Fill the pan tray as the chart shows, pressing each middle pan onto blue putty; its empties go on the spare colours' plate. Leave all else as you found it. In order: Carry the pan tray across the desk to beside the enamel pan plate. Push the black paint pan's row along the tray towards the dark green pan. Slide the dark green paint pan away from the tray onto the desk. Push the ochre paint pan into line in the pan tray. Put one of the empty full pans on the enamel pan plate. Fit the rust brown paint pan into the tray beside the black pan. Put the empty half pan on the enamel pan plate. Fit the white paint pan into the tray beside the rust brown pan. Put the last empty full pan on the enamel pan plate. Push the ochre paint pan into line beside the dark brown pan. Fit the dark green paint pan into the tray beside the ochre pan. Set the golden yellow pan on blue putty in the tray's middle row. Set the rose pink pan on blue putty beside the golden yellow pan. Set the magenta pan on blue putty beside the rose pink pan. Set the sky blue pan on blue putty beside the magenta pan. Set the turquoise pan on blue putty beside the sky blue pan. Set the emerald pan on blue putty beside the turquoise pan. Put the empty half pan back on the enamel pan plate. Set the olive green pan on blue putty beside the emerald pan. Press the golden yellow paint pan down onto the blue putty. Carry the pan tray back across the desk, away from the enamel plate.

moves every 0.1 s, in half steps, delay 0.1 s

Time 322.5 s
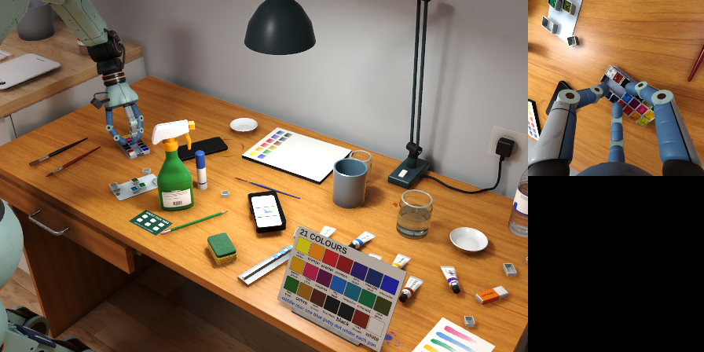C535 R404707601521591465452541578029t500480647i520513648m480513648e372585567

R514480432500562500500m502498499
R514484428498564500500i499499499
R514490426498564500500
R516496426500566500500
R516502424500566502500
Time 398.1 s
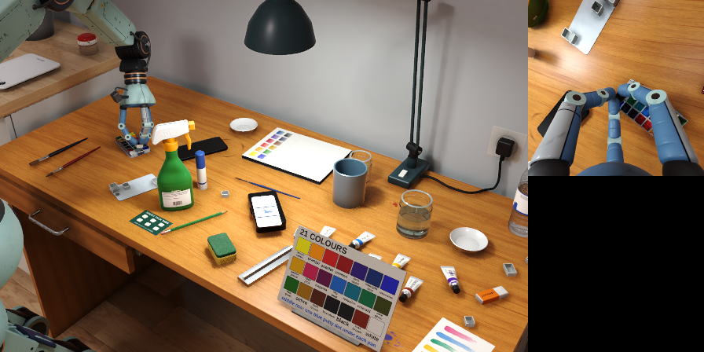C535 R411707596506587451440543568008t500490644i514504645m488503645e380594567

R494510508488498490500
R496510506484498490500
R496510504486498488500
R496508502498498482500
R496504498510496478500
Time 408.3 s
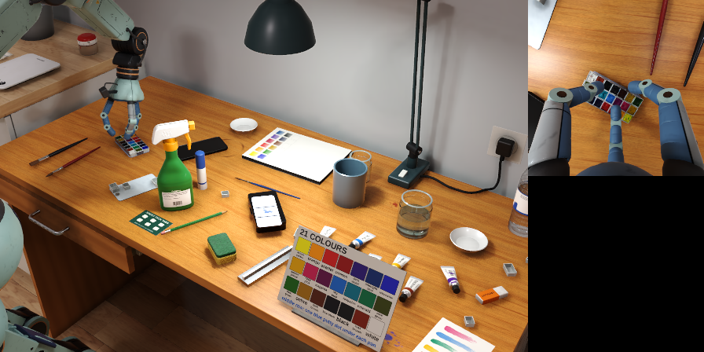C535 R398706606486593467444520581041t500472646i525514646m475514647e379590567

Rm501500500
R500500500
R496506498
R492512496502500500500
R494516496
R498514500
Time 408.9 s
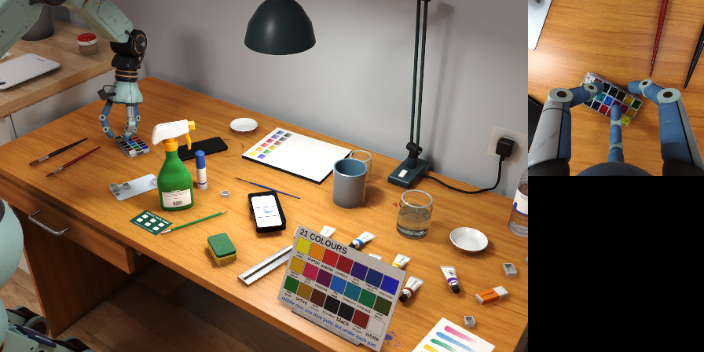C535 R397708605486594468444520581040t500472646i525514646m476514647e379590567

R500514504
R500510506
R498506504
R498502502m497503501
R498488500m496504501
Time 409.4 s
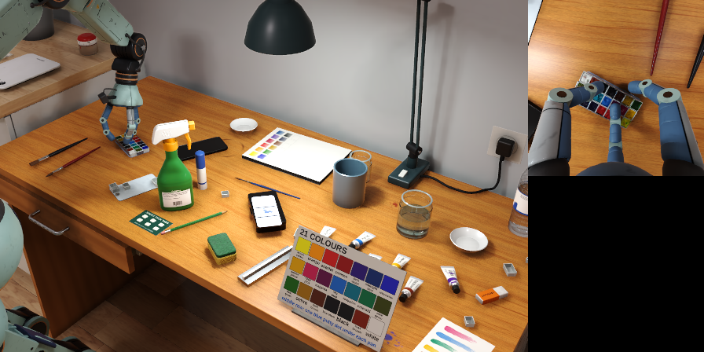C535 R397710606487594468444519581038t500472646i525514646m478511646e379592568

R496480502
R490486510
R488500516m500500501
R492510510m501499500
R498514504
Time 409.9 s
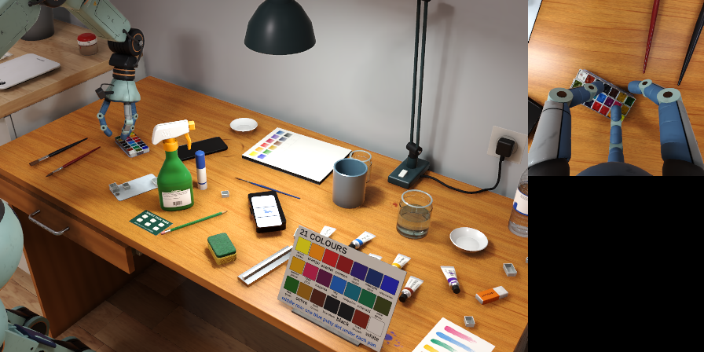C535 R395708608486594468444520581041t500472646i525514646m475515647e377592568

R500514504
R498510506
R498506504
R498502502m497503501
R498488500m497504502
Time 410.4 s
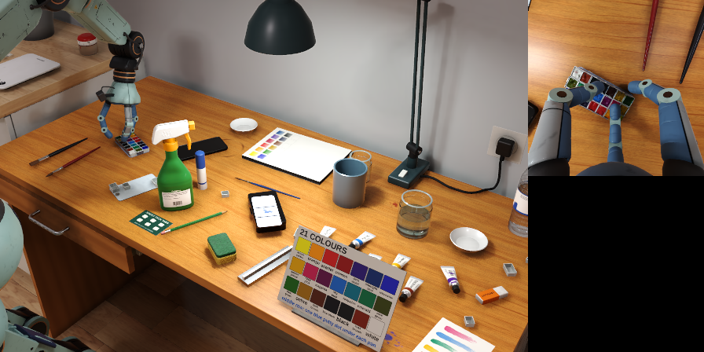C535 R395710609487594468444519581038t500472646i525514646m478511645e377594569

R496478502m496505502
R490486510m498502501
R488502514m500499500
R492510510
R498512504
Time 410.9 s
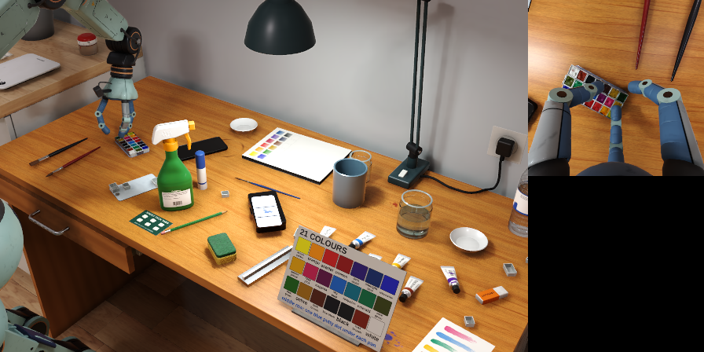C535 R392708612486594468444519581041t500472646i525514646m475515647e376593569

R500512504m501500500
R500512506
hold
R498502502
R496488500m496504501
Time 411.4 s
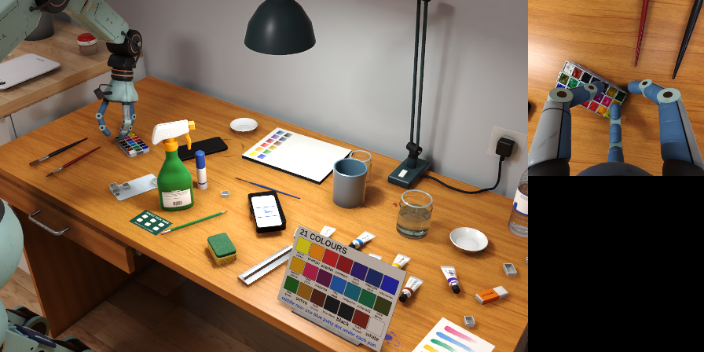C535 R392710613487594468444519581038t500472646i525514646m479511645e376596570

R496478500m496504502
R498484500
R500494500m500500501
Rm501499499
Rm501499499
Rt500492500i506504500m494503499
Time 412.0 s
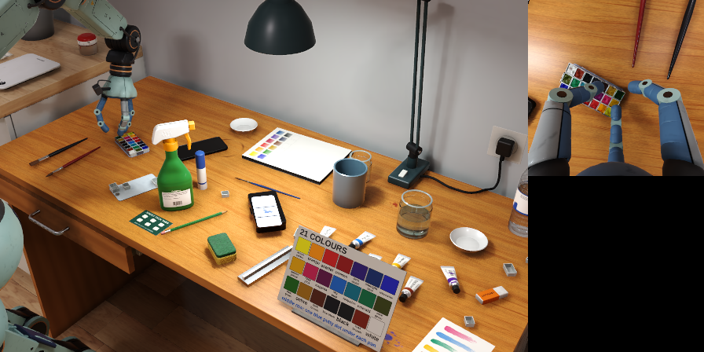C535 R392707613486594468444519581040t500472646i525514646m476514647e376593570

R502498498502504498500t500481500i516509500m483510500
R504496494504508498500t500473500i523513500m476513500
R506496492508512496500m481511500
R508498490510514496500
R510496490510516494500
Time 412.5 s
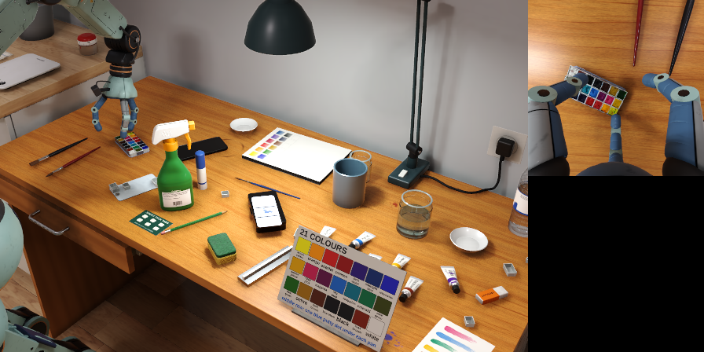C535 R393706612487595473450517585090t500446646i546526647m454526647e376590568

R510496488510518494500
R510496488512520492500
R510498486514522490500
R510500486514522490500
R510502486512522490500
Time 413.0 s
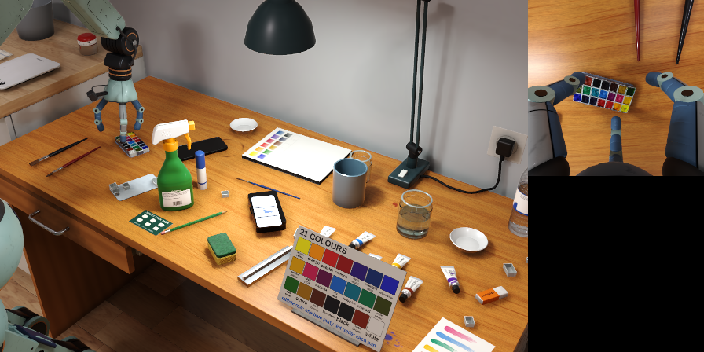C535 R396706608490599487469509594095t500444646i548528646m452528647e377582563

R510502488510520490500
R510504488510518490500
R508504490508518492500
R506504490508516494500
R506504494506512494500
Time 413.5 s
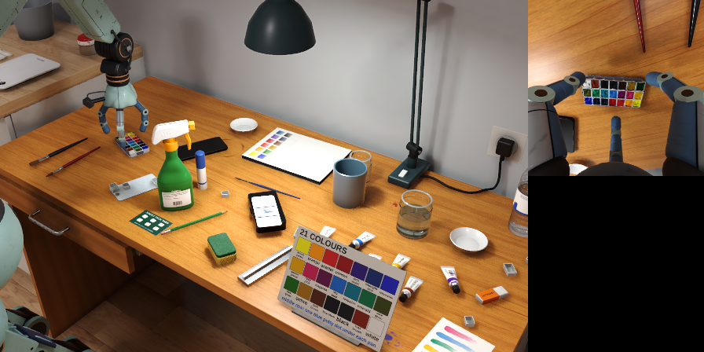C535 R398707606497600497487502599095t500444646i548528646m452528647e377576559

R504504496504508494500
hold
hold
hold
R500510498
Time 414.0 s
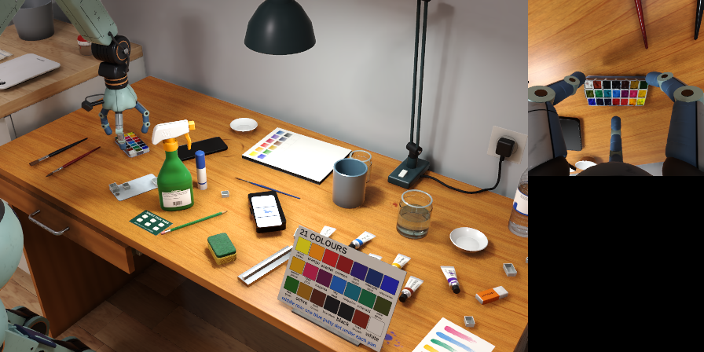C535 R399707605500600500492500600095t500444646i548528646m452528647e377575558

R500518498
R500524500
R500524500
R500522500
R500516500
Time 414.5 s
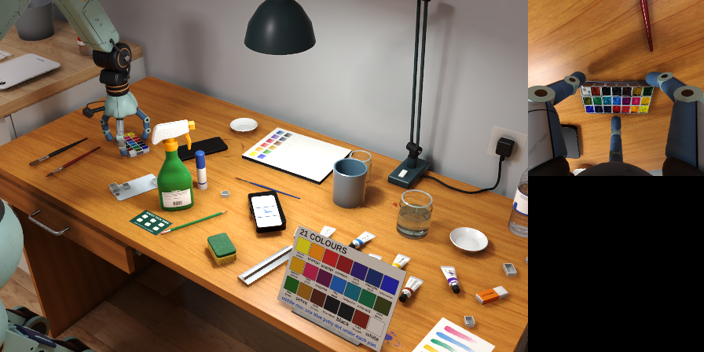C535 R399713605500600500492500600095t500444646i548528646m452528647e378578560

R500508500
hold
hold
Rt500507500i495497500m505497500
Rt500513500i489494500m510494500
Rm510494500
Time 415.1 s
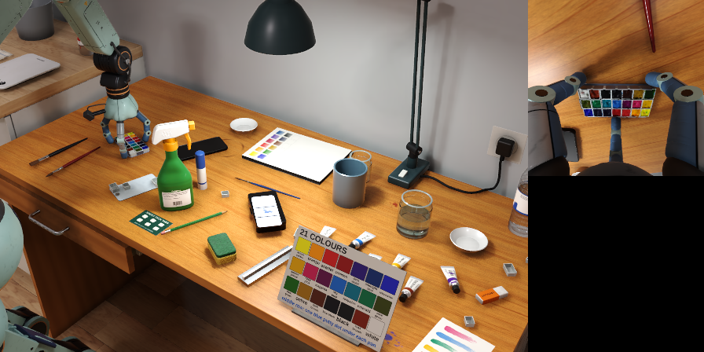C535 R399714605500600500492500600090t500447646i546527646m454527647e378579561

R502500502t500512500i489494500m510494500
Rt500504500i490494500m498501500
R500500500t500501500i498499500m503498500
Rt500503499i495499499m510494498
Rt500507498i493498498m517490497
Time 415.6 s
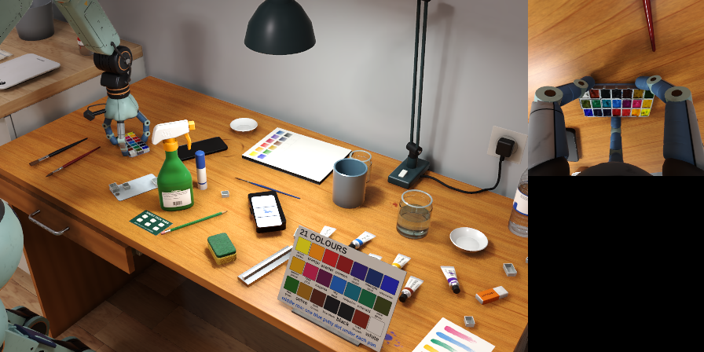C535 R399714605500600500492500600073t500457647i536520647m457525647e378579561

Rt500509498i489495497m515491497
hold
Rt500507499
R502500500t500505499i490499498
Ri491501498
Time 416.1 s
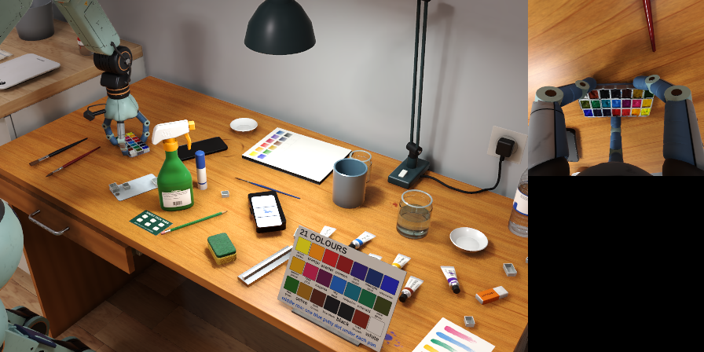C535 R399714605500600500492500600068t500460646i535516646m459524646e378579561

hold
Ri490501499
R500496500
R500492500
R498486500
R498480500i490502498
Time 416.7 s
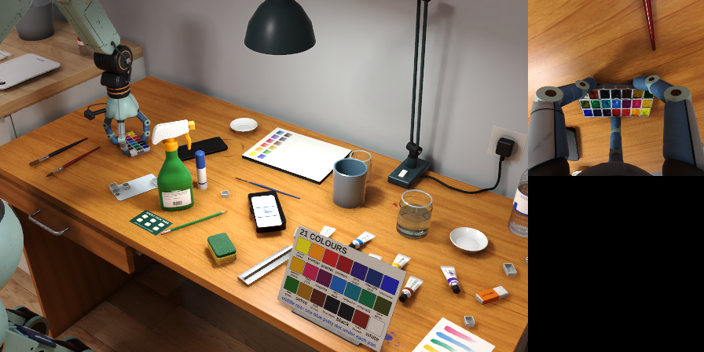C535 R400713605500600500492500600068t500460646i534517646m458524646e378579561

R498470498
R498464498
R498476500
R500492500
hold
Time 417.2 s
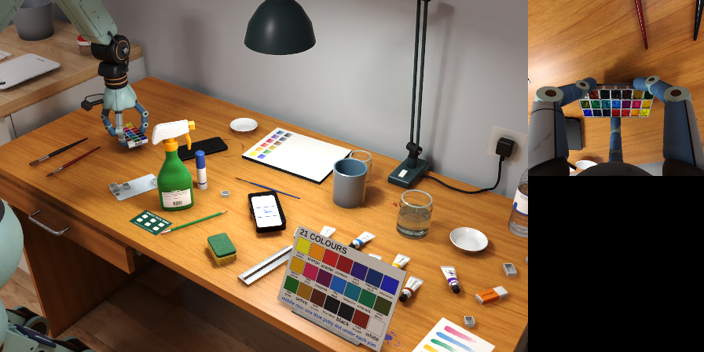C535 R399706605500600500492500600068t500460646i533517646m458524646e377574558

hold
R498484488500498500500
R494468474500496500500i491503498
R490452460500494500500
R488442448500490500500
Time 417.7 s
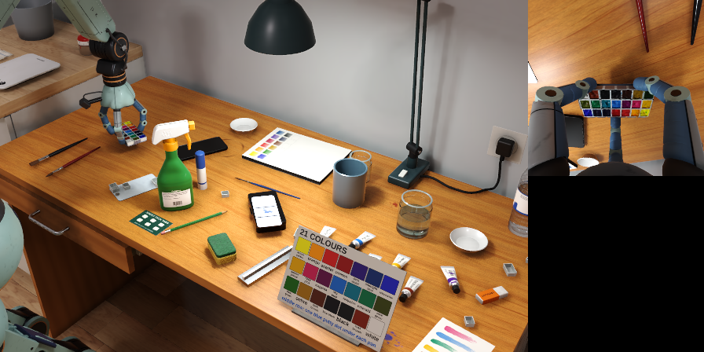C535 R399703602500600500490500600068t500460646i533518646m458524646e376570555

R486432438500490500500
R484428432498488500500
R484430428498488500500
R484432424498488500500
R482434422498488502500
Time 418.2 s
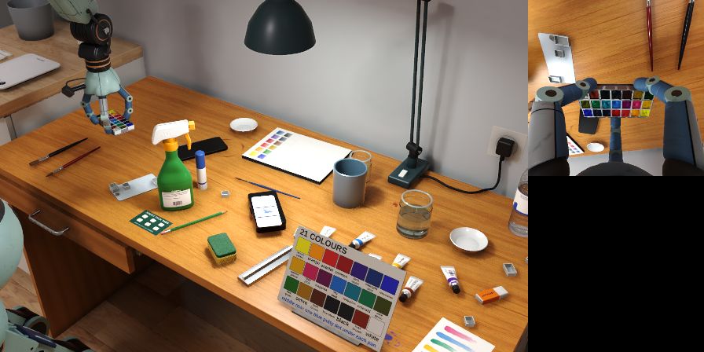C535 R395685585500600500480500598068t500461646i533518646m457524646e370553539

R484436420498488502500
R488442416498488500500
R492446412498488500500t500503500m516493498
R502452410500488500500
R514458408500488500500
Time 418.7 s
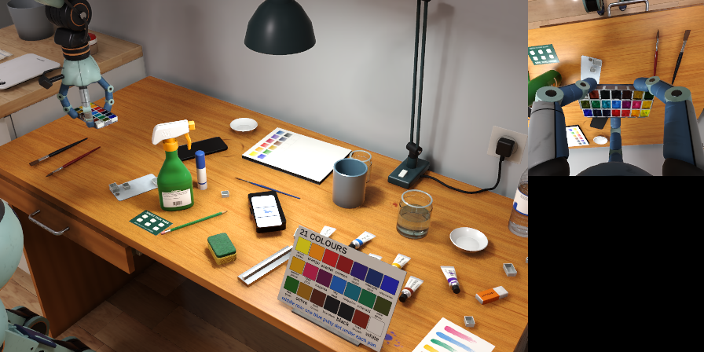C535 R391669562500600500469500595068t500461646i533518646m457524646e359539517

R522464406498486500500
R530470408498486500500
R536476406498488500500
R542480406498488500500
R546482408498488500500
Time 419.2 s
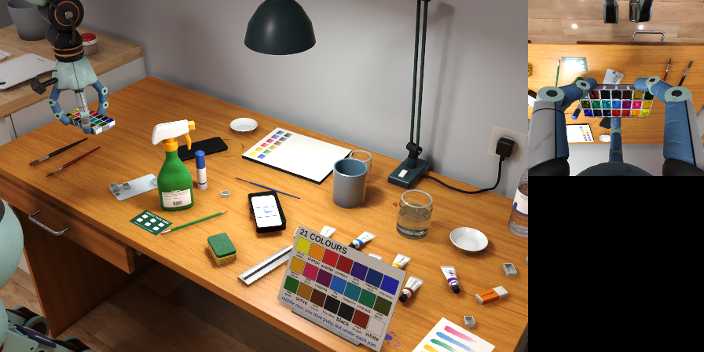C535 R397659536500600501458499591068t500461646i533518646m458524646e348534501

R548486412496488500500
R546490422496490500500
R542494432498490498500
R534496448498492498500
R524496464498496500500
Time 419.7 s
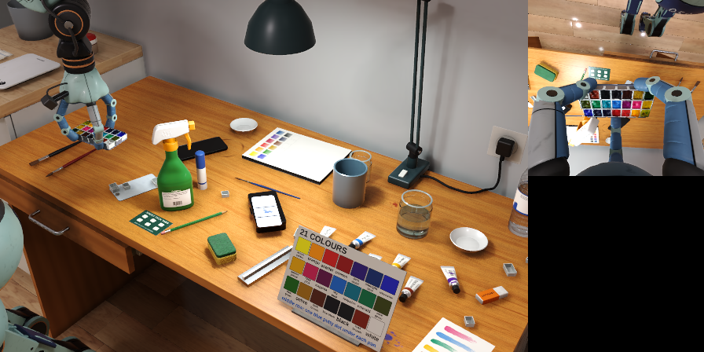C535 R409656514500600501448499585068t500461646i533518646m458524646e347533500

R514498482
hold
hold
R500498500
hold
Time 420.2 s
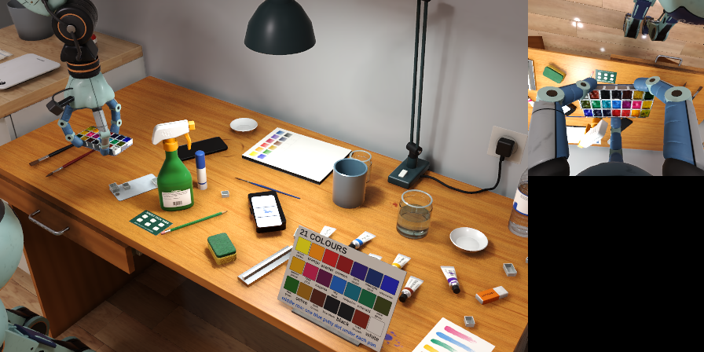C535 R412656509499600500447500585068t500461646i533518646m458524646e349534501

B500499500
B500497500
Ri492502499m517493497 B501495500
B501493500
B501491500
Rt499502499 B501489500
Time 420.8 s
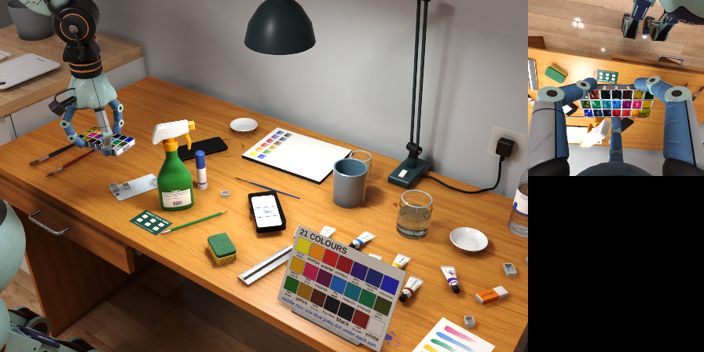C535 R414656508500600500447500585068t500461646i534519646m458525646e351534500

Rt499502499i491502499 B501488500
Rt499502499 B502486500
B502484500
B502482500
R502500498 B502480500
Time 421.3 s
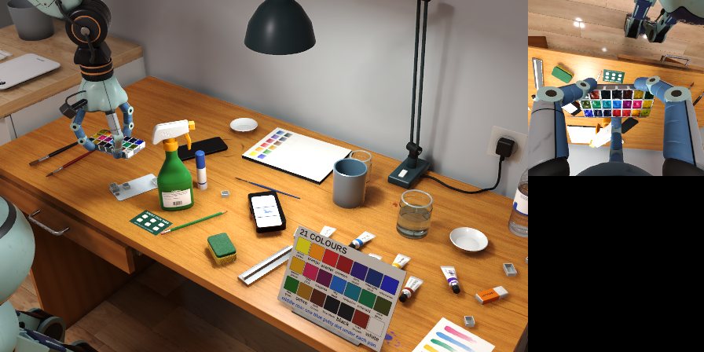C535 R420655505500600500447500585068t500461645i534519646m458525646e358534496

B503478500
B503477500
B503476499
B503474499
B503472500
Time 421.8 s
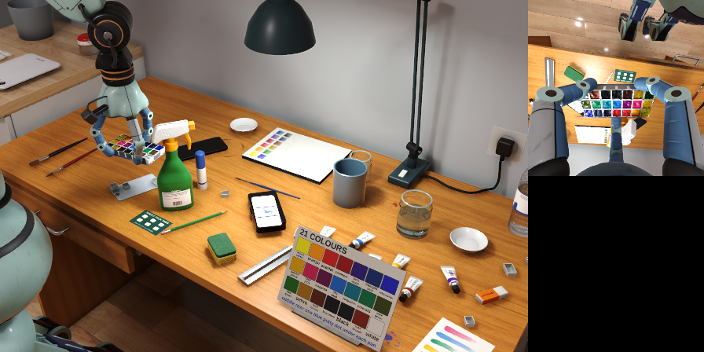C535 R431656499499600500447500585068t500461645i534519646m458525646e369534491

B503471500
B504470500
B504468500
B504467500
B504466500
